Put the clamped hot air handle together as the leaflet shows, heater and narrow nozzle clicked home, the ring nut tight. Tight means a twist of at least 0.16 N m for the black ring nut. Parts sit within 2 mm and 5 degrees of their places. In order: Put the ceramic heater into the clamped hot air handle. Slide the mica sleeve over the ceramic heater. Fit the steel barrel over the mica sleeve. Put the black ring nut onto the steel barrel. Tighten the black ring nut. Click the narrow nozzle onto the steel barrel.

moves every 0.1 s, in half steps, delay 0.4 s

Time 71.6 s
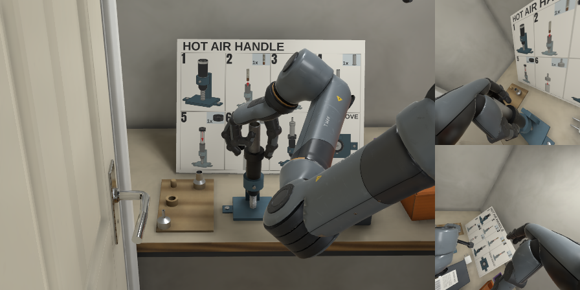C531 R573608565500600500445500584096t517487622i529606623m506607625r482607621e670581574 L516690559501600501598499478044t517484624i526423625m506422625r487460567e534657466

L502500498500500500500
Lt500499500m500501500
Lt500495500i500505500m500505500
hold
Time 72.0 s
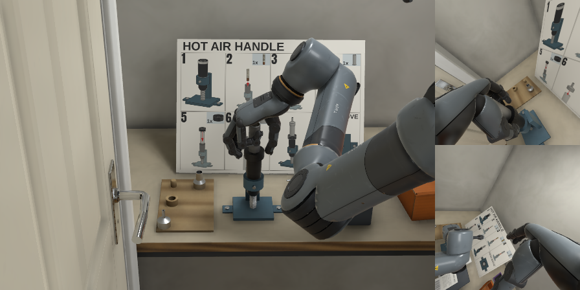C531 R573608565500600500445500584096t517487622i529606623m506607625r482607621e670581574 L516690559500600500600500505044t517484624i526423625m506422625r487460567e538657471

Lt500495500i500505500m500505500
Lt500501500i500505500m500505500
Li500505500m500501500
Li500505500
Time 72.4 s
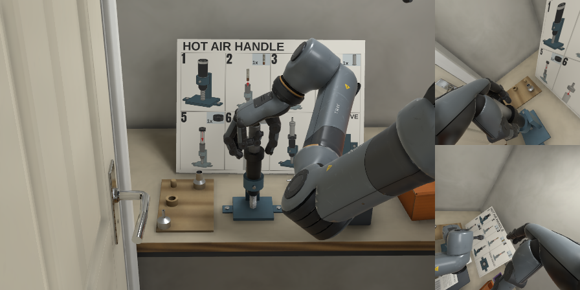C531 R573608565500600500445500584096t517487622i529606623m506607625r482607621e670581574 L516690559500600500600500505039t517481624i526425625m506425625r487460567e538658471

L500500500t500495500i500501500m500503499
Lt501488498i500504499m500507498r500500497
hold
Lt500488498i500506498m500507498r500500497
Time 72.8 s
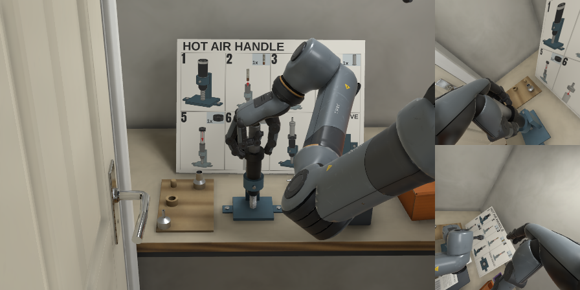C531 R573608565500600500445500584096t517487622i529606623m506607625r482607621e670581574 L516690559500600500600500505036t517481624i526431625m506428625r487460567e538657471

L500500500500512500500t500488498r500500497
L500500500500532500500r500500497
L500500498500558500500r500500497
L500500498500580500500r500500497e450488430
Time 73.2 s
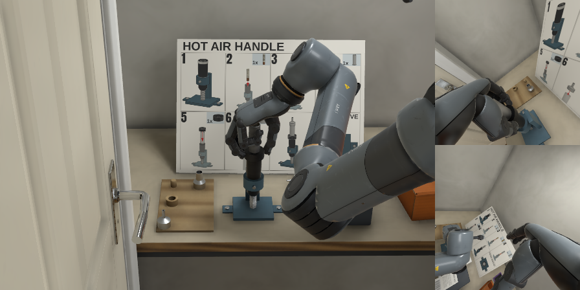C531 R573608565500600500445500584096t517487622i529606623m506607625r482607621e670581574 L516690559500600500600500505032t517479624i525431625m506429625r487460564e538657471

L500500498500592500500t501486497i500506499m500508498
L499500496502598500500t501484496m500508497r500499497
L499500496502598500500t501482496i499508498m500509497
L498502498502598500500e451454446
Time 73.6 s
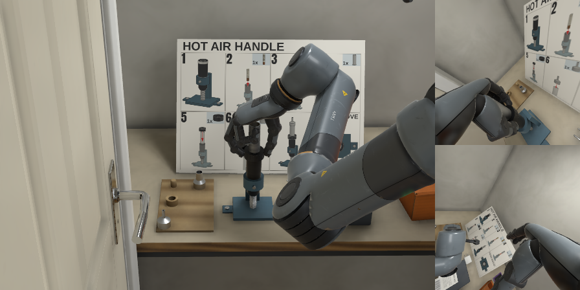C531 R574608565500600500445500584096t517487622i529606623m506607625r482607621e670581574 L516690559500600500594500465032t517479624i525432624m506429625r487460560e531657461

L496502497500598500500r500499499
L496502497500598500500
L494502497500598498500
L494502497500598498500
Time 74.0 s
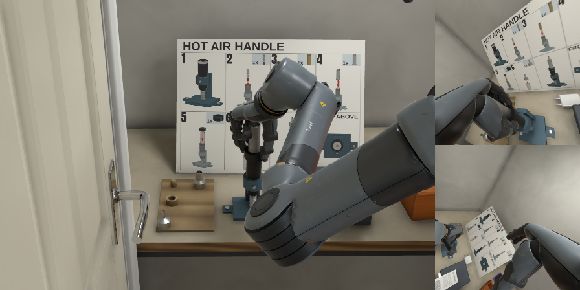C531 R574608565500600500445500584096t517487622i529606623m506607625r482607621e670581574 L517690559500600500546500411031t518479623i525432624m506430624r487459557e521649447

L492502499502598500500
L492502501500596500500
L492502501500596500500
L491502503500598498500
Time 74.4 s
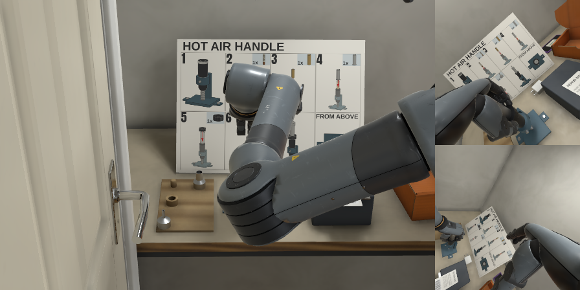C531 R574608565500600500445500584096t517487622i529606623m506607625r482607621e670581574 L517690558500600499475499403031t518479623i525432624m506430624r487458557e512637447

L491502505500598498500t498483496r500499500
L491502505500598500500
L493502505500598502500
L493502507500598502500
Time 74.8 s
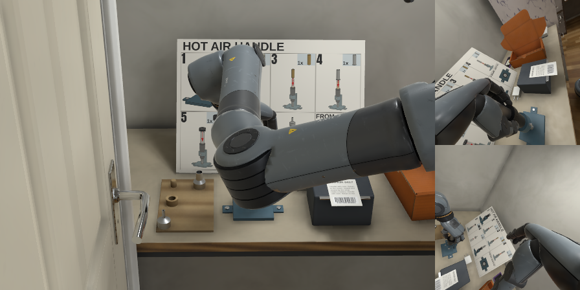C531 R574608565500600500445500584096t517487622i529606623m506607625r482607621e670581574 L516690557500600500417500444031t519479623i526431624m506430624r487458557e513633462

L495502507498586502500
L497500508498566502500
L497500506500540502500
hold
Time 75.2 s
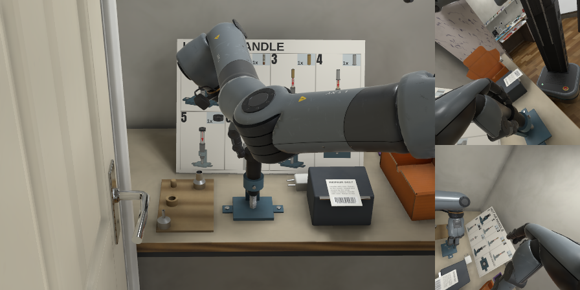C531 R574608565500600500445500584096t517487622i529606623m506607625r482607621e669581574 L516690557501600501401501514031t518477623i526430624m506428625r486457557e523627485

L499500506500504502500
hold
hold
L499502504500500500500
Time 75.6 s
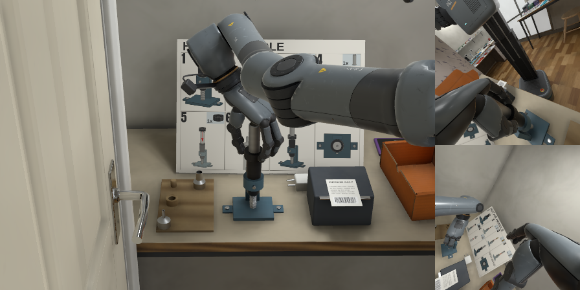C531 R574608565500600500445500583096t517487622i529606623m506607625r482607621e669581574 L516690557501600500411500545031t517477623i526430624m506428625r486457557e530623495

hold
hold
hold
Lt499486497m500512496
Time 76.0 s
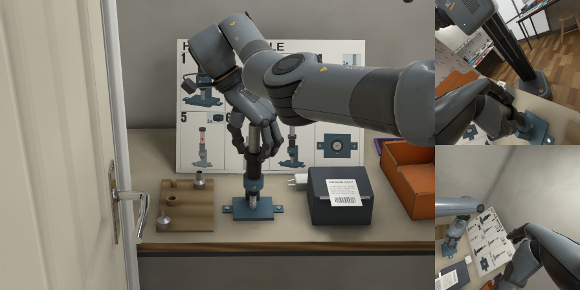C531 R574608565500600500445500584096t517487622i529606623m506607625r482607621e670581574 L516690557501600500411501545031t517477623i526430624m506428625r486457557e531623495

L501502506500498500500t499492498i500506499m500507498
L501500506500494500500t500499500i500501500m500501500
L499500508500488500500t500501500i500499500m500499500
L499502506500480500500t500501500i500499500m500499500
L501502504500464502500t500502500i500499500m500499500
L502500502500446500500t500503500i500499500m500498500
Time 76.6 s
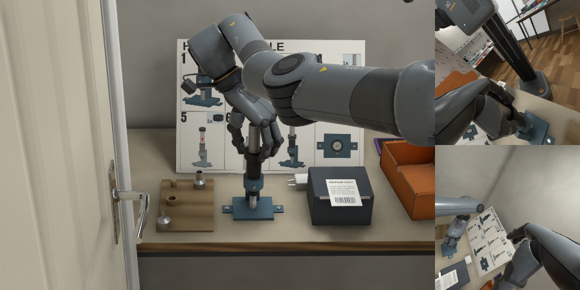C531 R574608565500600500445500584096t517487622i529606623m506607625r482607621e670581574 L516690557501600500411501545032t517478623i526430625m506428625r486457557e530623495

L500500500502428500500t500505500i500496499m500496499r500501503
L499500496500410500500r500502506e445534397
L501498496500400498500i500497500m500499500r500502507
R500500498 L503498496500398498500i500499500r500501505
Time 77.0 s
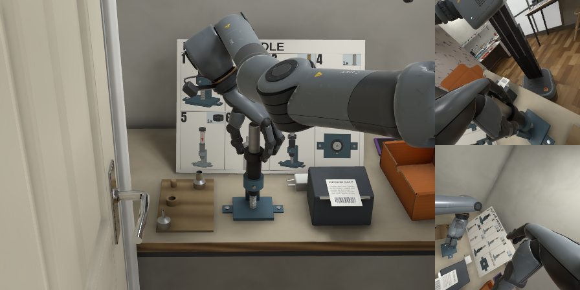C531 R574608565500600500445500584096t517487622i529606623m506607625r482607621e670581574 L516690558500600500403500525037t517479623i526426625m506425625r486457557e525627488

L504498499502398498500r500500504
L504500501502398498500i500501500
L504500503500398498500r500500502
L504500503502400498500
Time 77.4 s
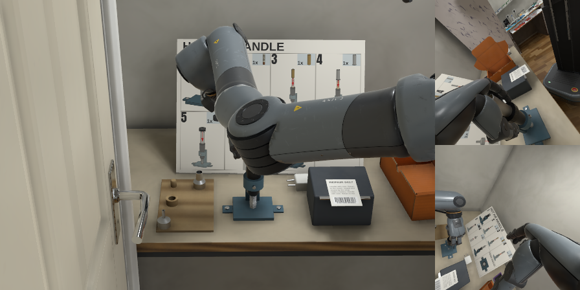C531 R573608565500600500445500584096t517487622i529606623m506607625r482607621e670581574 L515690558499600499408499460045t517484623i526422624m506422625r487459563e515633465

L504498503502402498500
L504498503502400498500
L504498503502398500500
L502498502502396500500
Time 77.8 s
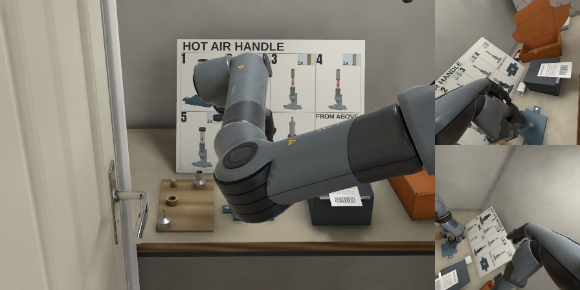C531 R573608565500600500445500584096t517487622i529606623m506607625r482607621e669581574 L516690558500600498461498408045t517484623i526423624m506423625r487459566e513637448

L499498504502396500500
L499498504500396500500
L499498504500398500500e548534570
L499498504500398502500
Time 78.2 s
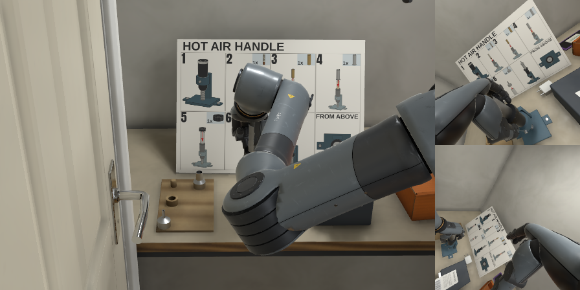C531 R573608565500600500445500584096t517487622i529606623m506607625r482607621e669581574 L516690558501600499532499405045t517484623i526423624m506423625r487459567e519648446

L500500502498406502500
L502500502498424502500
L500498500498448502500
L500498500500474502500
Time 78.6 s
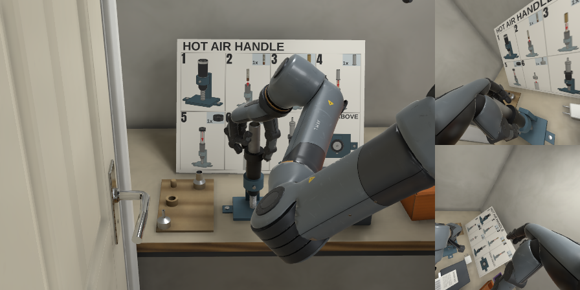C531 R573608565500600500445500584096t517487622i529606623m506607625r482607621e669581574 L516690559501600501589499454045t517484623i526423624m506423625r487459567e530656460

hold
R500498498
hold
Lt500496500i500504500m500505499
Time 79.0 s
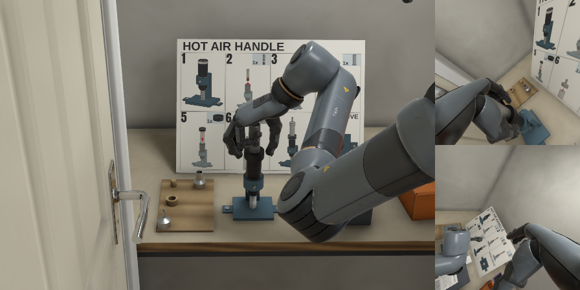C531 R574608565500600500445500584096t517487622i529606623m506607625r482607621e669581574 L516690559501600500600499501045t517484623i526423624m506423625r487459567e537657470

Lt500495500
Li500504500m500505500
Lt500497500i500504500m500504500
Lt500502500i500504500m500499500
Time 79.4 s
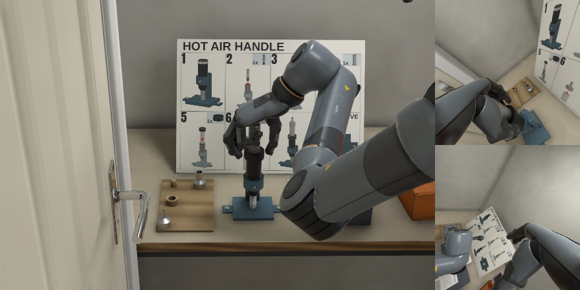C531 R573608565500600500445500584096t517487622i529606623m506607625r482607621e670581574 L516690559500600500600500502044t517484623i526423624m506423625r487459567e537657470

Li500504500m500499500
Li500504500
R500500500 Li500504500
L500500498t500494500i500501500m500502500r500500499
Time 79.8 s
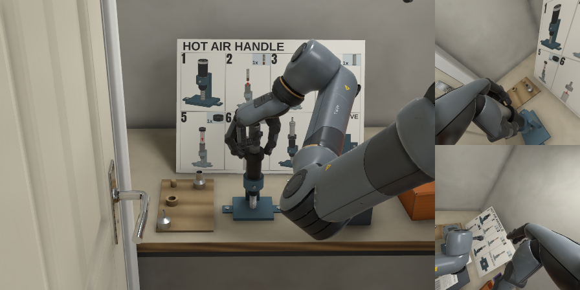C531 R574608565500600500445500584096t517487622i529606623m506607625r482607621e670581574 L516690559500600500600500502035t517480623i526428624m506428625r487459567e537657470

Lt501487499i500504499m500506499r500500497
Lt501484497i500506498m500507498
Lt500489498m500505499r500500497
L500500500500508500500t500488497i499508498m500507498r500500497
L500500498500526500500t500488498r500500497e477496478
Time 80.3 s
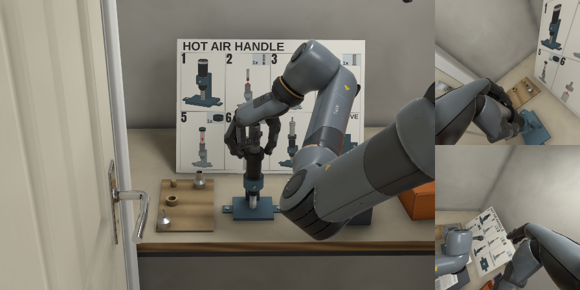C531 R573608565500600500445500584096t517487622i529606623m506607625r482607621e670581574 L516690559500600500600500502034t517480623i526431625m506428625r487459566e537657470

L500500498500548500500r500500497
L500500498500574500500t501487498m500507498r500500497
L500500498500590500500t501484497m500507498
L499500496500596500500t501482496i499508498m500508498r500499498e449472424
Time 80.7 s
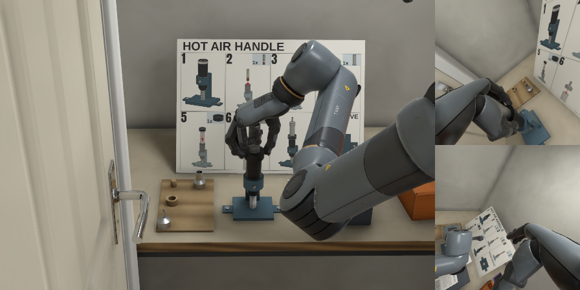C531 R574608565500600500445500584096t517487622i529606623m506607625r482607621e670581574 L516690559500600500600500497032t517478623i525432624m506429624r487459562e535657468

L499502496500598500500t501481495r500499498
L499502496502598500500i499509498
L495502495502596498500r500499499
L495502495500598498500
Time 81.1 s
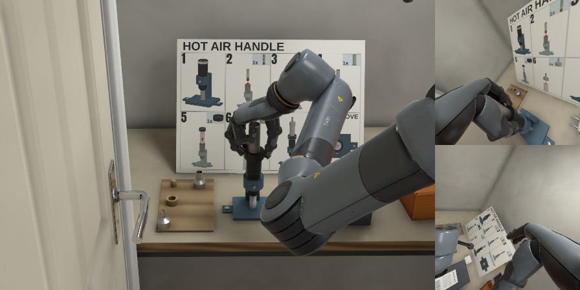C531 R574608565500600500445500584096t517487622i529606623m506607625r482607621e670581573 L516690559500600500583500444031t517479624i525433624m506429624r487459559e525654454

L494502497500598500500
L492504499500596500500
L492504499500596500500
L492504501500598500500
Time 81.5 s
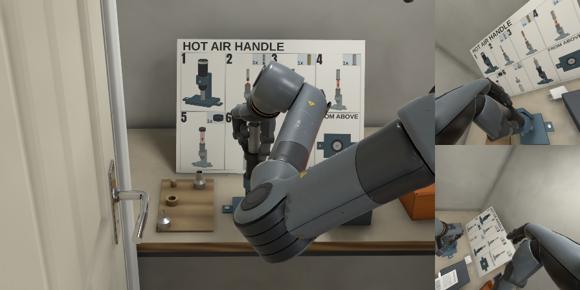C531 R574608565500600500445500584096t517487622i529606623m506607625r482607621e670581574 L517690558500600500524499403031t518478623i525432624m506429624r487458557e516643445

L491504503500598500500
L491502503500598498500t499482496
L491502505500598498500
L491504505500598500500
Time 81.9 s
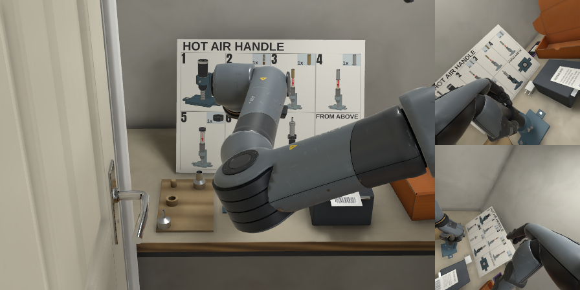C531 R574608565500600500445500584096t517487622i529606623m506607625r482607621e670581574 L517690558499600500454499411031t518478623i525432624m506429625r486458557e512634452

L493502507500596502500
L493502507500598502500t498484496i499511497m500510497
L495502507500590502500
L497502508500570502500
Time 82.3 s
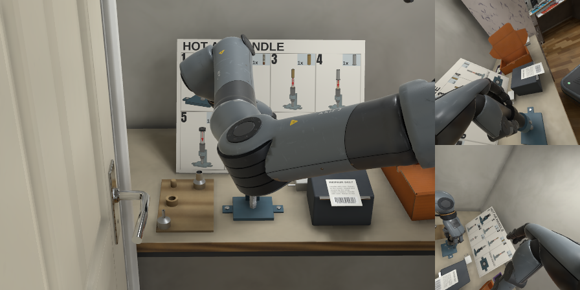C531 R574608565500600500445500584096t517487622i529606623m506607625r482607621e669581574 L516690557501600500407501464031t519478623i526431625m506429625r486458557e516631472

L497502508498548502500
L497500508500524502500
L499502508500508502500
hold
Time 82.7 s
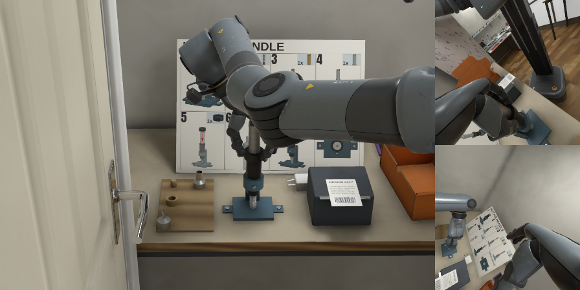C531 R574608565500600500445500584096t517487622i529606623m506607625r482607621e669581574 L516690557501600501405501531031t518477623i526430625m506428625r486458557e527625492

hold
hold
L499502504500500500500
hold
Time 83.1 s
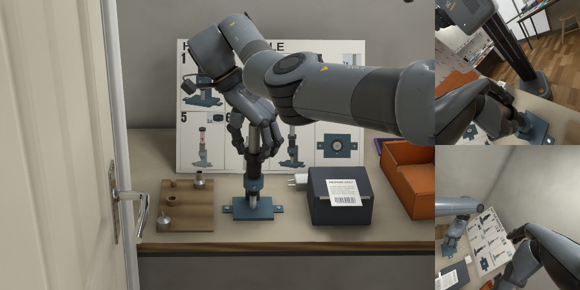C531 R574608565500600500445500584096t517487622i529606623m506607625r482607621e669581574 L515690557501600500411501546031t518477623i526430625m506428625r486458557e532623496

L499502504
hold
Lt499489498i499508499m500508498
L501502508502496500500t500497500i500502500m500502500
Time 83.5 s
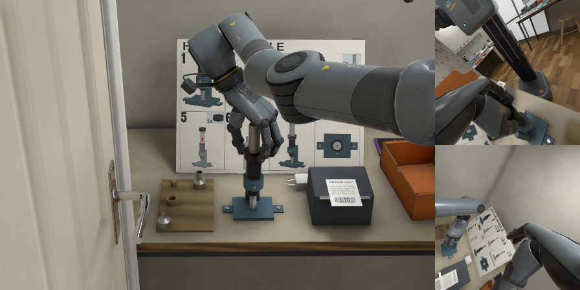C531 R574608565500600500445500584096t517487622i529606623m506607625r482607621e670581574 L515690557501600499411501546031t517477623i526431624m506428625r486458557e531623496

L501502510502490500500t500501500i500499500m500499500
L501502508502478500500t500501500i500499500m500499500
L501502506500466500500t500502500i500499500m500499500
L502502502500446500500t500502500m500498500
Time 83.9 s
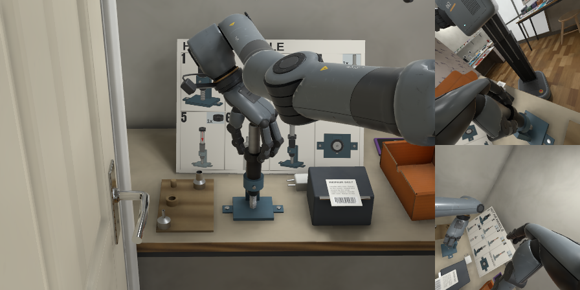C531 R574608565500600500445500584096t517487622i529606623m506607625r482607621e670581574 L515690557501600499411501545032t517477623i526430625m506428625r486458557e531623496

L502500500500426500500t500505500i500497499m500496499r500501502
L500500498500408500500i500496499m500497499r500501505e443534394
L499498496502394500500r500501505
L503498496502388498500r500501506
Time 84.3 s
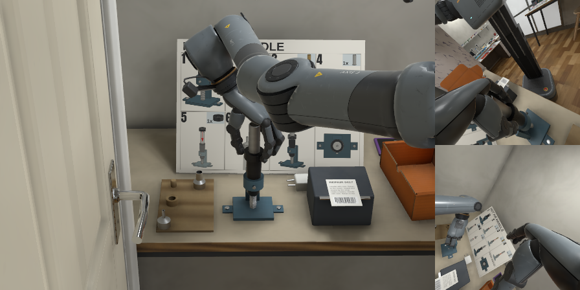C531 R574608565500600500445500584096t517487622i529606623m506607625r482607621e670581574 L516691558500600500404501527037t517479623i526426625m506425625r486458557e525626488

R500500498 L504498499502388498500r500501505
L504500501500392498500i500501500
R502500502 L506498503503396496500r500500502e502532421
L506498503502396498500e529564440
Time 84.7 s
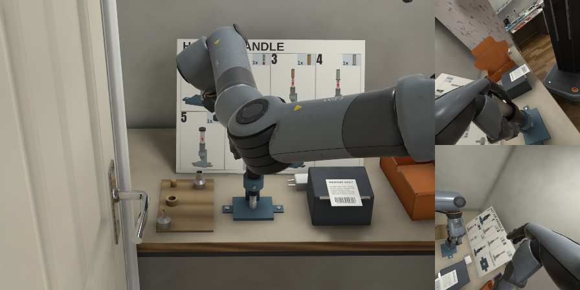C531 R573608565500600500445500584096t517487622i529606623m506607625r482607621e670581574 L515691558499600499409499458045t517483623i526422624m506422624r487459562e514634464

L504496503502394498500
L502496502502390500500e547568483
L501496504502388500500
L501498504502386500500
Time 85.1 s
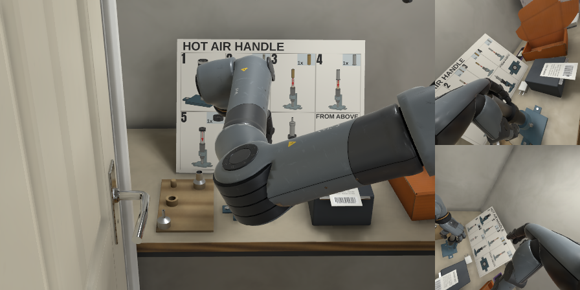C531 R573608565500600500445500584096t517487622i529606623m506607625r482607621e669581574 L516691558500600499466499406045t517484623i526423624m506422624r487460566e515642447

L501498504502386502500
L499500504500388502500
L499498504500390500500e556520585
L502498502500406500500
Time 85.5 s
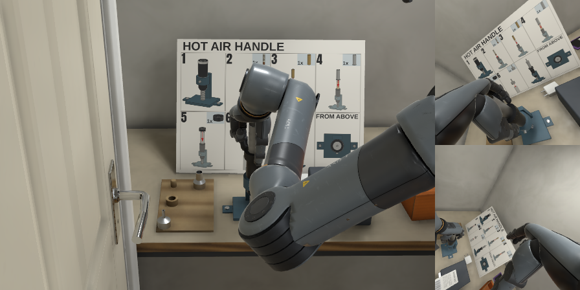C531 R573608565500600500445500584096t517487622i529606623m506607625r482607621e669581574 L516690558501600499545499411045t517484623i526423624m506422624r487460566e526655449

L502498500498430502500
L500500500498460502500
L500498500500484502500
hold
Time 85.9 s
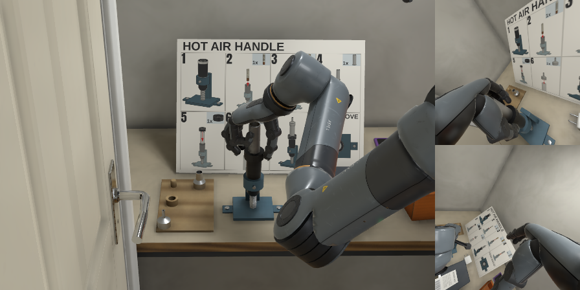C531 R573608565500600500445500584096t517487622i529606623m506607625r482607621e669581574 L516690559501600501596499472045t517484623i526423624m506422624r487460566e538661464

hold
Lt500499500i500501500m500501500
Lt500495500i500504500m500505500
Li500504500
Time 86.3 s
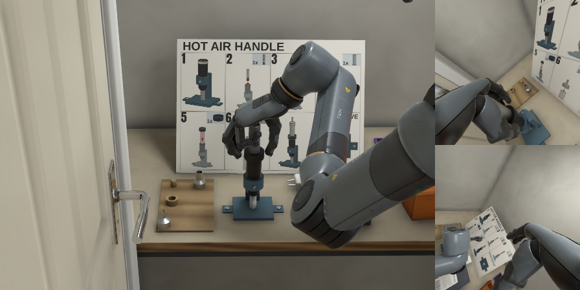C531 R573608565500600500445500584096t517487622i529606623m506607625r482607621e669581574 L516690559500600500600500497045t517484623i526423624m506422624r487460566e541660469

Li500504500m500505500
L500500500t500502500i500504500m500505500
Li500504500m500505500
Li500504500m500499500
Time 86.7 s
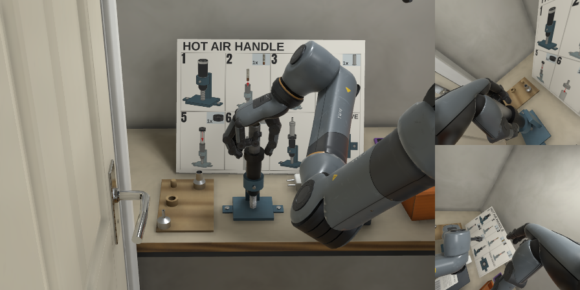C531 R573608565500600500445500584096t517487622i529606623m506607625r482607621e669581574 L516690559500600500600500497039t517481623i526426624m506426624r487460566e541660469

Li500504500m500499500
Li500504500
Lt500497500i500501500m500502500
Lt501487498i500504499m500506498r500500498
